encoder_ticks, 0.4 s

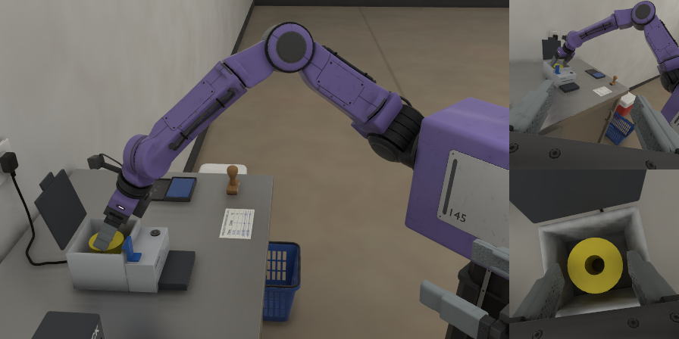R joints 143 33 -13 84 -41 -33 -122, 579 -577 1011, 36 -35 -87, -71 -70 -1, 77. L joints 143 64 41 118 36 -58 102, 428 86 1243, -4 -100 -7, -100 4 7, 94. Torso joints 781. Camera 901 277 1639, -56 -66 -49, -76 65 -1
3676,2419,1903,3001,1584,1673,665,77,3678,2781,2513,3391,2456,1393,3209,94,781

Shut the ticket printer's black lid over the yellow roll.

3724,2413,1892,2970,1670,1629,762,77,3679,2781,2513,3392,2455,1393,3210,94,781
